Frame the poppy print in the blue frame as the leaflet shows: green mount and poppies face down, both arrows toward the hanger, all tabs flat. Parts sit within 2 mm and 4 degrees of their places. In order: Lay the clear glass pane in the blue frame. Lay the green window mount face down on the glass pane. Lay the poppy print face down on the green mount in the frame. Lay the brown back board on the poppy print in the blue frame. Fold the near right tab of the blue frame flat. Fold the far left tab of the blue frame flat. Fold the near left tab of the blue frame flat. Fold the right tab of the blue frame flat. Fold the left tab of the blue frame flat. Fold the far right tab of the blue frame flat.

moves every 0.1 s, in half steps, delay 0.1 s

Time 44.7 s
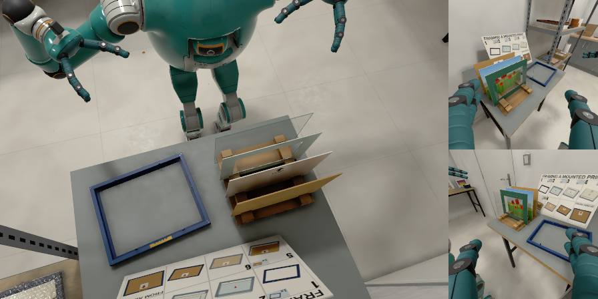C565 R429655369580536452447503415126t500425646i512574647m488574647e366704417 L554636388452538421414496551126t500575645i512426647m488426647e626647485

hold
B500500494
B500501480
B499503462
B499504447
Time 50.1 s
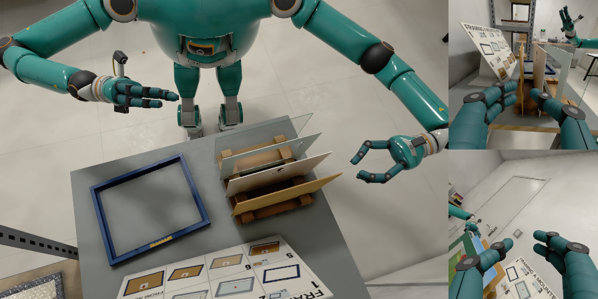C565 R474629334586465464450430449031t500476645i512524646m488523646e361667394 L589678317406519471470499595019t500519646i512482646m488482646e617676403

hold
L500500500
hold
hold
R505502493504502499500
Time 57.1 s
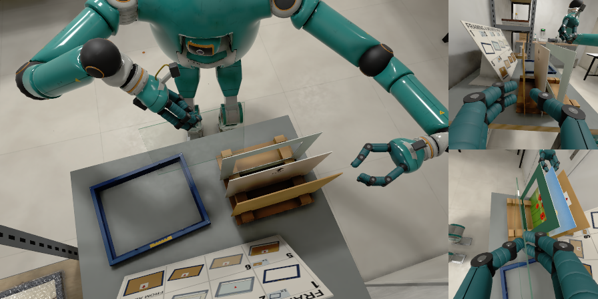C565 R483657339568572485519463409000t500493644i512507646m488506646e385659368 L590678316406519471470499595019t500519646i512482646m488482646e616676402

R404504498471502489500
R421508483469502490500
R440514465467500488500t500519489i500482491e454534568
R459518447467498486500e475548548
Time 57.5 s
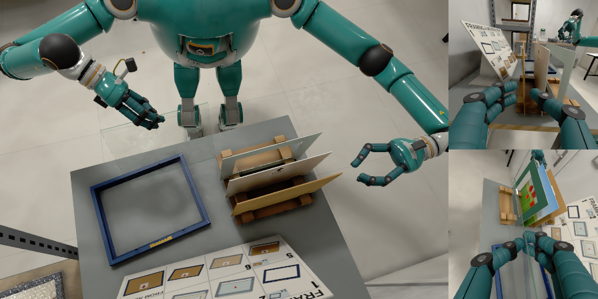C565 R462658337573561469514443419000t500494644i512508646m488506646e366664387 L590678316406519471470499595019t500519646i512482646m488482646e616676402

R467520437466498484500e490560532
R469522435464496483500
R469524435464496484500
R469524435466498484500
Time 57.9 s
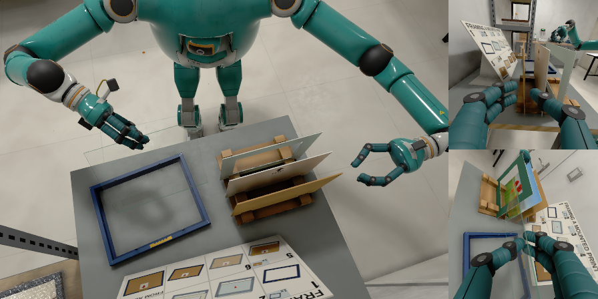C565 R455662324580543458507423436000t500494644i512508647m488506646e363676395 L590678316406519471470499595019t500519646i512482646m488482646e616676402

R472522438468498484500
R479518453475498488500t500519490i500480489
R486510470482500493500
R493502487
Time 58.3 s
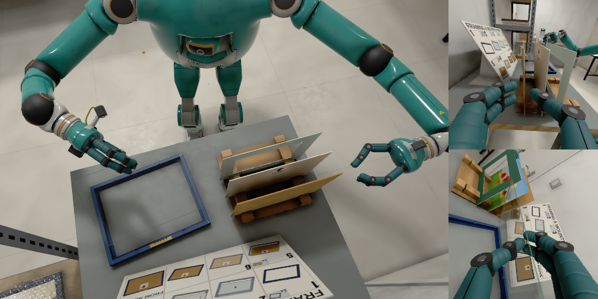C565 R449666312585524452500411454000t500494644i512508647m488506646e368691396 L590678316406519471470499595019t500519646i512482646m488482646e616676402

R499500496
hold
R500500500498500498500
hold
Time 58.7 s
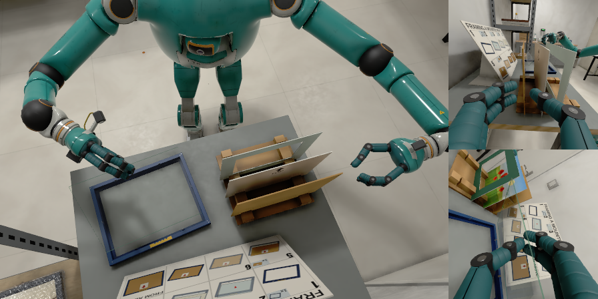C565 R448667310585522451499410457000t500494644i512509647m488506646e369693396 L590678316406519471470499595019t500519646i512482646m488482646e616676402

hold
R500500500
R500504500500500498500
R502510498t500518491i500479488
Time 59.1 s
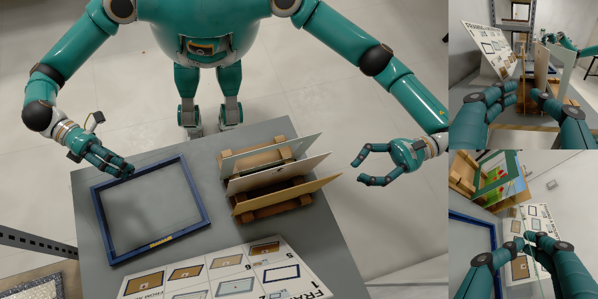C565 R448667310585521451498409458000t500494644i512509647m488506646e369693396 L590678316406519471470499595019t500519646i512482646m488482646e616676402

R501514494501500496500
R501516494
R501518494501500496500
R501516494
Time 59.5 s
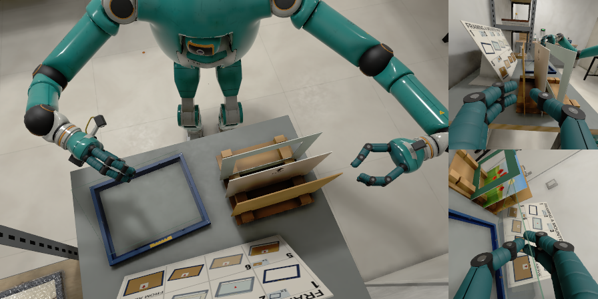C565 R448670309585520452496410457000t500494644i512508647m488506646e371695396 L590678316406519471470499595019t500519646i512482646m488482646e616676402

R501514494499498496500
R501510496
R500506498500500498500
hold
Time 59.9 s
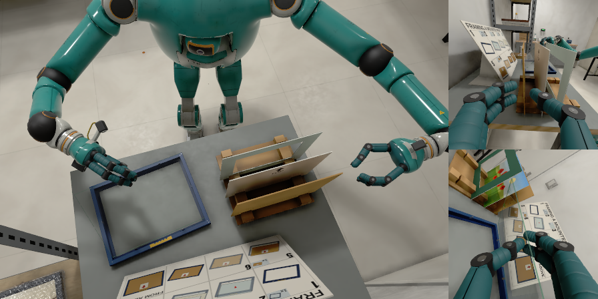C565 R449673308586518452495410456000t500494644i512508647m488506646e372698396 L590678316406519471470499595019t500519646i512482646m488482646e616676402

R500500500
Rt500518491i500478487m500485492
hold
hold
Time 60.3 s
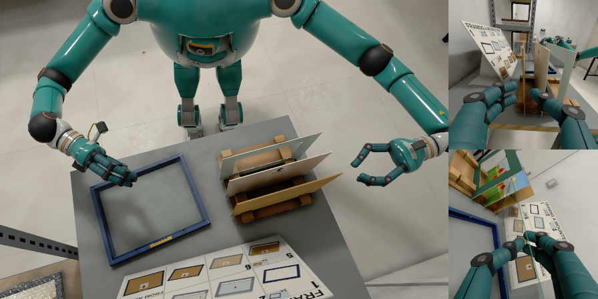C565 R449674307586518452494410456000t500494644i512508647m488506646e372698396 L590678316406519471470499595019t500519646i512482646m488482646e616676402

R500500500
R500502500
R500506500
R500510500
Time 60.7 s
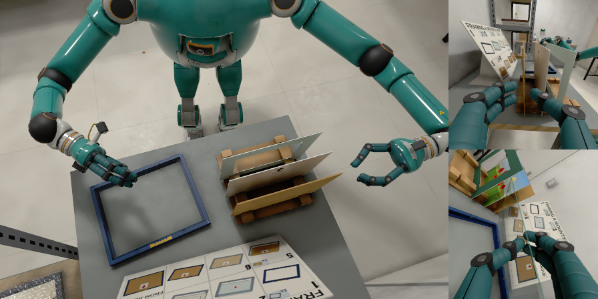C565 R449674307586518452494410456000t500494644i512508647m488506646e372699396 L590678316406519471470499595019t500519646i512482646m488482646e616676402

R500512498498502500500
R500512498
R502514500498502502500
R504516501499502504500
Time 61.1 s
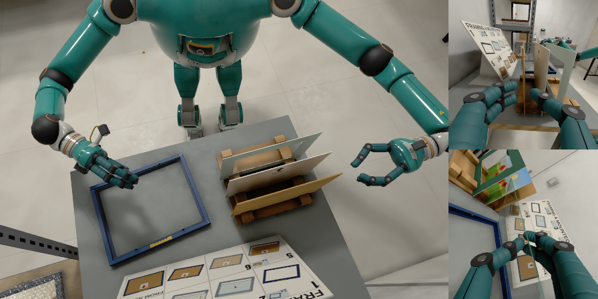C565 R448677307585518451494410456000t500494644i512508647m488506646e373700397 L590678316406519471470499595019t500519646i512482646m488482646e616676402

R503516506497500507500
R500518510497498507500
R495522517498494511500
R492526522497492517500
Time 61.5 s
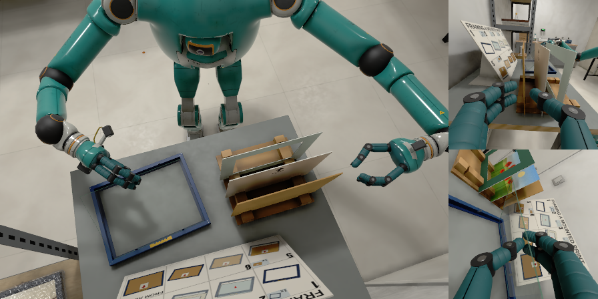C565 R449681308585522451499410457000t500494644i512508647m488506646e372700399 L590678316406519471470499595019t500519646i512482646m488482646e616676402

R489530527498492519500
R489534527498492521500
R491536526498492521500
R490538522498492521500
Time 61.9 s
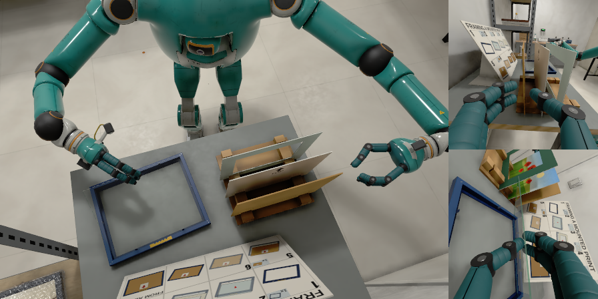C565 R446688314583533456515410459000t500493645i512507646m488506646e369699402 L590678316406519471470499595019t500519646i512482646m488482646e616676402

R492538520500494520500
R492540520500494520500
R493538518500494520500
R494536513499496518500
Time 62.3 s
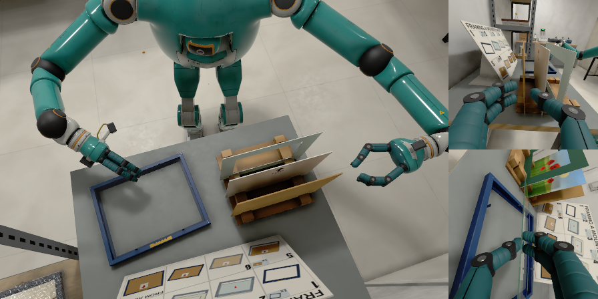C565 R444697319580545460530413461000t500492645i512506645m488505645e366697405 L590678316406519471470499595019t500519646i512482646m488482646e616676402

R496528509499498515500i500482490m500486493
R497518507500498508500
hold
hold
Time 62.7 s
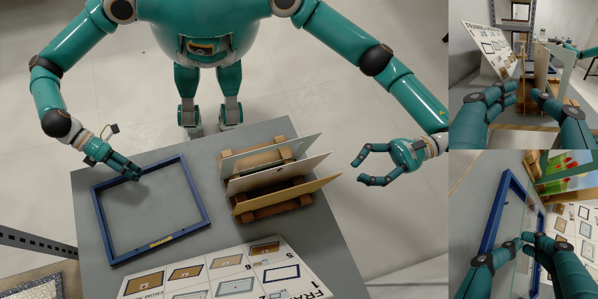C565 R444702320576552461538415462000t500492646i512505644m488505645e365696406 L590678316406519471470499595019t500519646i512482646m488482646e616676402

hold
R500500500
R498502500t500521488i500483491
R498506502498498500500
R498506502496500501500
R500506502496502499500
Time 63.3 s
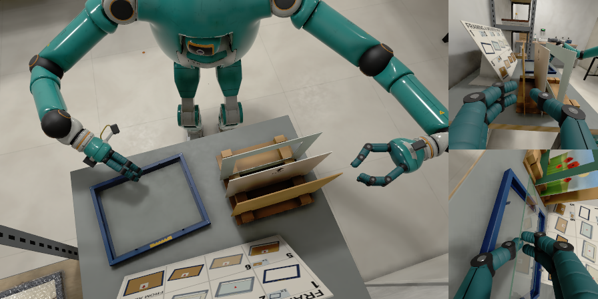C565 R443703320577551461538415463000t500492646i512505644m488505645e365696406 L590678316406519471470499595019t500519646i512482646m488482646e616676402

R503504504
R501504504498500498500
R500504502
R500504500498500500500i500484492
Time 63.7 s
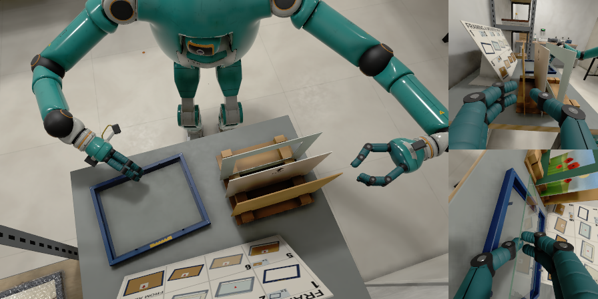C565 R444704321577549459537414465000t500492646i512505644m488505645e365698408 L590678316406519471470499595019t500519646i512482646m488482646e616676402

R498504500498500500500e497498505
Re497498505
hold
R500500500500500500500
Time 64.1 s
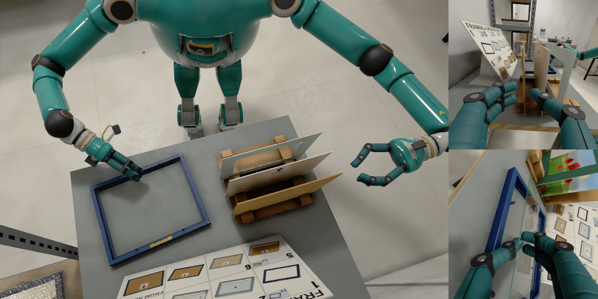C565 R443705321577549459537413466000t500492646i512505644m488506645e365698409 L590678316406519471470499595019t500519646i512482646m488482646e616676402

hold
Rt500501500i500505501m500507501
Rt500501500i500508500m500508500
Rt500501500i500509501m500510501
Rt500501499i500510500m500511501
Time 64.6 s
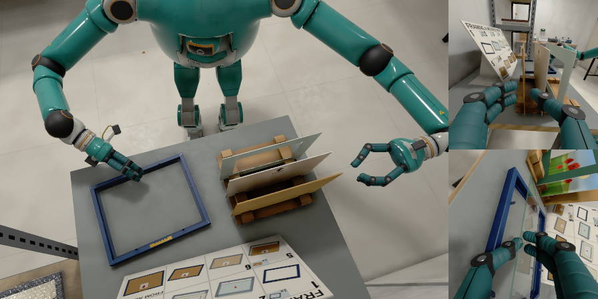C565 R443705321577549459536413466001t500491646i512509645m488510646e365698409 L590678316406519471470499595019t500519646i512482646m488482646e616676402

Ri500512502m500512502
Ri500512502m500513502
Ri500513502m500513501
Ri500512500m500512500
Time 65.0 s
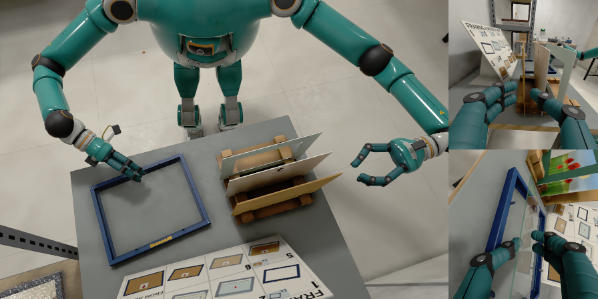C565 R443705321577549459537413466015t500490646i512522646m488523648e365698409 L590678316406519471470499595019t500519646i512482646m488482646e616676402

Rt500501500i500511500m500511500
Ri500511499m500512499
Ri500510499m500509499
Rm500506499
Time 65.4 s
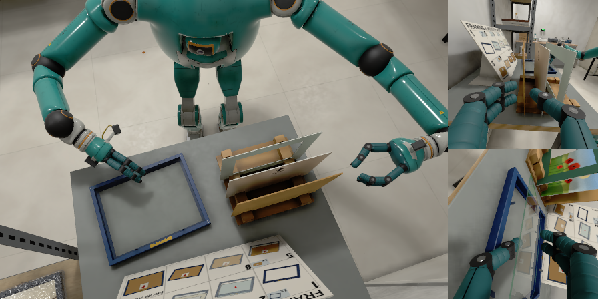C565 R443705321577549459537413466030t500490646i512536647m488538648e365698409 L590678316406519471470499595019t500519646i512482646m488482646e616676402

hold
hold
R502500500503500504500i500501500
R502500500506500511500
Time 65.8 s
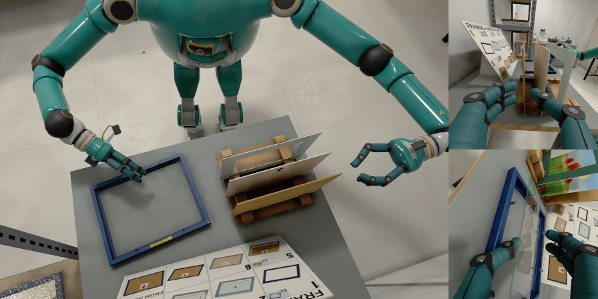C565 R443705321577549459537414466036t500490646i512542646m488543647e365698409 L590678316406519471470499595019t500519646i512482646m488482646e616676402

R502500500510500520500
R502502500516500528500
R502502500519500533500
R500502502519500533500
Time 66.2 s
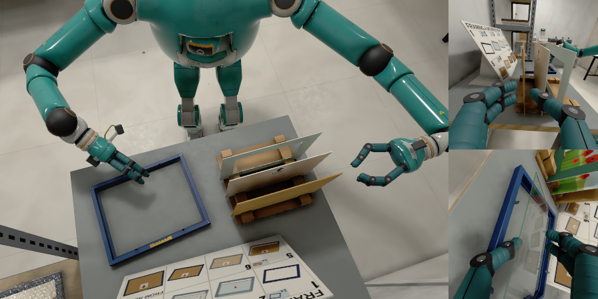C565 R444706321568564464550424459036t500490646i512543646m488543647e364691403 L590678316406519471470499595019t500519646i512482646m488482646e616676402

R499502504519500533500
R498502509517500533500
R492498522514500528500
R486492535510500520500
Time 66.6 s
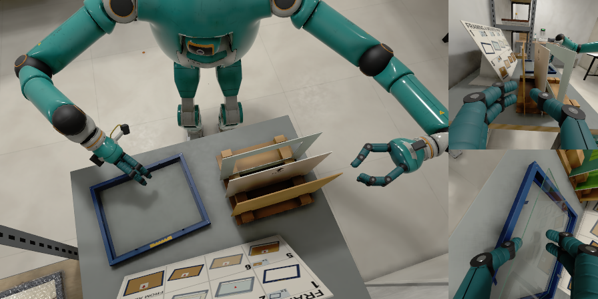C565 R443707323550582473566444450036t500490646i512543646m488543647e366682393 L590678316406519471470499595019t500519646i512482646m488482646e616676402

R482478544505500507500
R482468546499500496500
R486468533497500493500
R493472518497500493500i500501501m500501500
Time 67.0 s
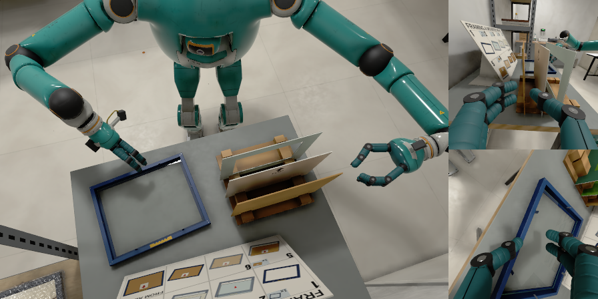C565 R439702332546585474568447449035t500491646i512543646m488543647e362676396 L590678316406519471470499595019t500519646i512482646m488482646e616676402

R497482507
hold
hold
hold
R512492498502502500500t500484500i500492500m500492500
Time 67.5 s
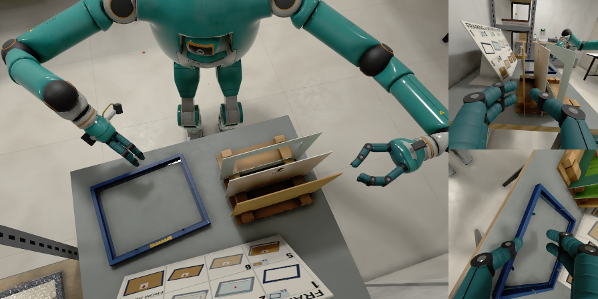C565 R438698333549583473566445449036t500491646i512544647m488544647e360674399 L590678316406519471470499595019t500519646i512482646m488482646e616676402

R526480497506504499500i500488500m500488500
R546460493512506500500i500488500m500488500
R563444490518508499500i500488500m500488500
R575436489522510498500t500501499i500499500m500499500
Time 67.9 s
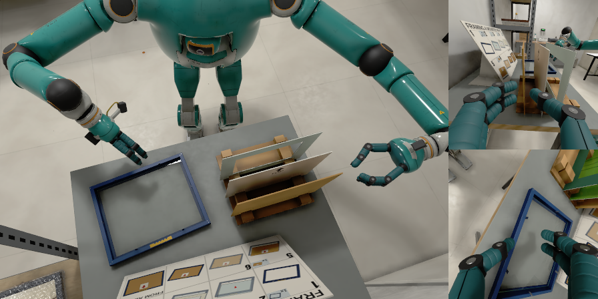C565 R444694332548584476565447445040t500477646i512534647m488534647e364673393 L590678316406519471470499595019t500519646i512482646m488482646e616676402

R579434489522512496500t500507498i500497499m500497499
R579432489522512496500t500499500i500494500m500494500
R579430489522512498500i500494500m500495500
R581430488522512498500m500495500
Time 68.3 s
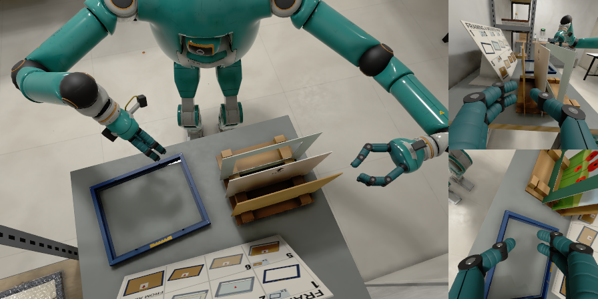C565 R460680330549586485559456432032t500479645i512528647m488528646e378668374 L590678316406519471470499595019t500519646i512482646m488482646e616676402

R581430488522512496500t500499500i500498500
R581432488522512496500
R581434488522512496500
R585444488522512496500
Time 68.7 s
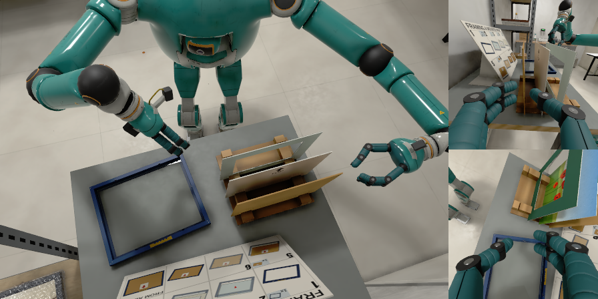C565 R478665329549587496551467421031t500476646i512524647m488524647e397659361 L590678316406519471470499595019t500519646i512482646m488482646e616676402

R591456488524512495500
R597472487526514495500
R601484487527516495500
R603490484527516495500
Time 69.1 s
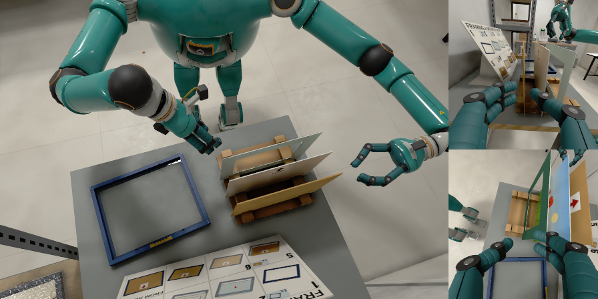C565 R498655327551586507543482412031t500476646i512524647m488524647e417650355 L590678316406519471470499595019t500519646i512482646m488482646e616676402

R601492485527514495500
R593502488526514495500
R584510490522512496500
R561510490516508497500
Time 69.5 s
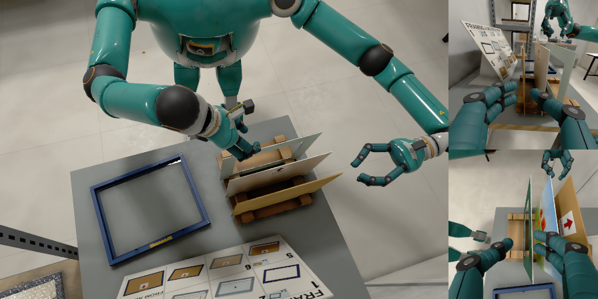C565 R519654325555581519533500405031t500476646i512524647m488524647e438646355 L590678316406519471470499595019t500519646i512482646m488482646e616676402

R537508493508506498500
R516504497504504499500
hold
hold
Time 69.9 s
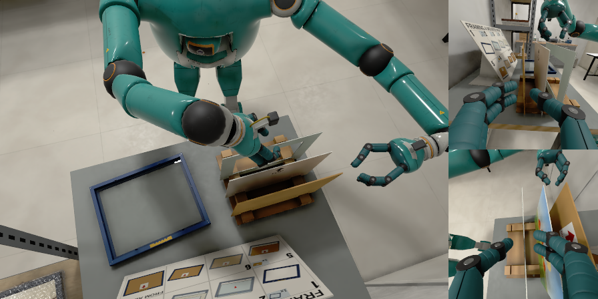C565 R529656323557579523528508404031t500476646i512524647m488524647e448644356 L590678316406519471470499595019t500519646i512482646m488482646e616676402

R500500500
R500502500t500504500i500495500m500496500
R500510500t500505500i500494500m500495500
R500520500498500500500t500505500i500494500m500495500
R505532503t500505500i500494500m500495500
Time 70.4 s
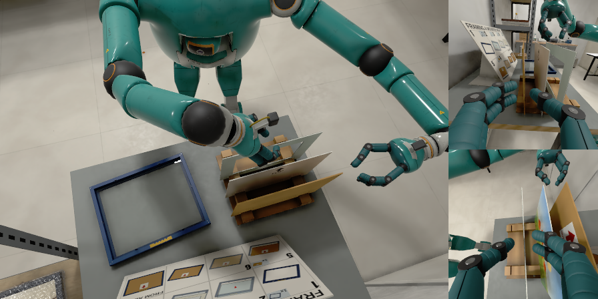C565 R529657324557579523528508404025t500479646i512520647m488521647e447645356 L590678316406519471470499595019t500519646i512482646m488482646e616676402

R511538506t500505500i500494500m500495500
R518540509t500505500i500494500m500495500
R522532508t500505500i500494500m500495500
R516522507t500505500i500494500m500495500
